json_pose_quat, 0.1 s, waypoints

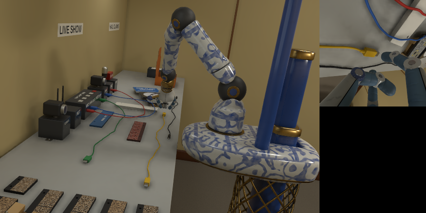R 337 -362 45, 1 -54 -84, 2 -84 54, 39, tips 0 28 101, 23 14 147, -23 13 146. Base. Camera 248 1265 508, 7 -96 -27, -99 -11 12
{"arm": {"position": [0.337, -0.362, 0.045], "rotation": [0.283, 0.959, 0.008, 0.000], "gripper": 0.039, "thumb": [0.000, 0.028, 0.101], "index": [0.023, 0.014, 0.147], "middle": [-0.023, 0.013, 0.146]}, "base": [0.000, 0.000, 0.000]}

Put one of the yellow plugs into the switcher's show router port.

{"arm": {"position": [0.336, -0.357, 0.015], "rotation": [0.283, 0.959, 0.004, 0.000], "thumb": [0.000, 0.028, 0.102], "index": [0.023, 0.013, 0.147]}}
